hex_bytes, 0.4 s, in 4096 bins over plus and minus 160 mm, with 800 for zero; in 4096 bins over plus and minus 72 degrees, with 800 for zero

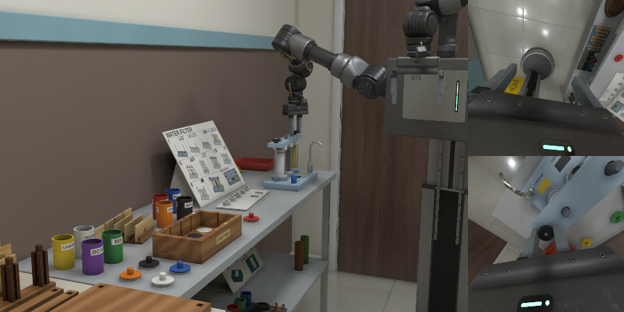R 270 322 2506, 0 100 0, -84 0 -55, 29. L 511 120 1604, 0 100 0, -90 0 44, 110. Base. Camera 528, 0 17 99, 100 0 0

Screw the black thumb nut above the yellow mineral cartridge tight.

8018048037FE802D44FEF800800800800800800000800800800
